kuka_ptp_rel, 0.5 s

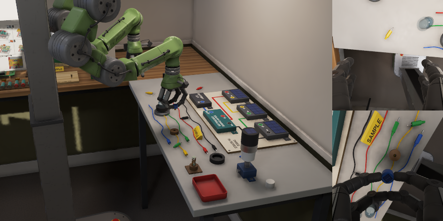R joints -24 -42 81 60 137 123 -40, 380 -61 101, 0 0 -100, -93 -37 0, 16, tips 18 -15 130, 18 16 131, -18 6 126, -18 -6 126. L joints 27 -38 57 96 66 -155 128, 324 323 138, 0 0 -100, 0 -100 0, 126, tips 18 74 147, 18 -74 147, -18 -74 147, -18 74 147. Torso joints 834. Base. Camera -130 -1477 807, 29 85 -43, 95 -32 0

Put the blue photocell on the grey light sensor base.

R: PTP_REL {A1 -0.05, A2 -0.26, A3 0.08, A4 0.23, A5 -0.02, A6 0.00, A7 0.05}
R: GRIP(1.0)
L: PTP_REL {A1 0.07, A2 -0.18, A3 0.02, A4 0.22, A5 0.02, A6 0.00, A7 -0.06}
SET_base({forward 32.8, left 22.9, turn_left 14.29})
